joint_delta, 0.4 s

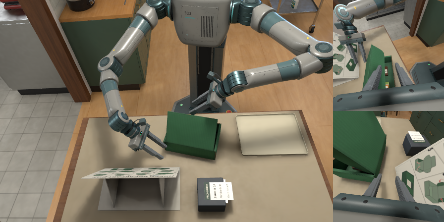R joints 71 24 -73 61 -74 69 -64, 749 -47 75, -2 65 -76, 100 3 0, 50. L joints 93 48 -96 115 -72 46 -29, 557 65 197, 3 -67 -74, -100 -4 -1, 49. Torso joints 742. Base. Camera 1316 251 1138, -58 -25 -77, -28 96 -10

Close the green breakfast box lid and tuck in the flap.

R492490494504490483510500 L446508446543405429532501 T503 B500500500
